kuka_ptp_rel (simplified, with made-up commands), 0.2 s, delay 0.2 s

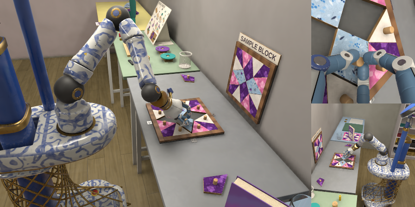R joints -37 45 -63 136 124 59 -66, 536 -60 43, 70 14 -70, 50 -80 34, 10, tips 0 -15 146, 8 4 144, -13 8 146. Torso joints 499. Base. Camera 166 -861 685, 23 81 -55, 97 -26 2

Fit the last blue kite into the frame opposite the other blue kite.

PTP_REL {A1 0.06, A2 0.17, A3 0.17, A4 -0.07, A5 0.20, A6 0.04, A7 -0.04}
GRIP(0.0)
